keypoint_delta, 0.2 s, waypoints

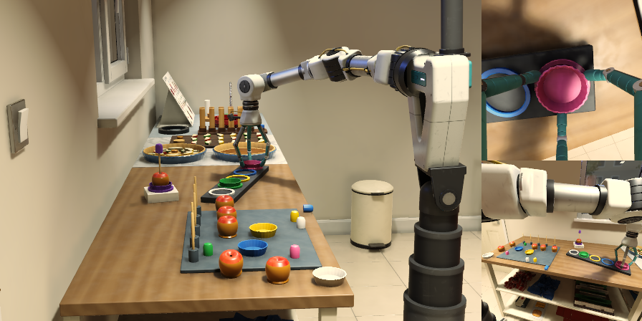R 32 540 2359, 0 100 0, 81 0 59, 67, tips 0 -39 199, 35 20 199, -35 20 200. Base. Camera 1379, 0 22 98, 100 1 0

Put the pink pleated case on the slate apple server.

R500501500496501497503501502t500498500i501500500m499500500 B500500500
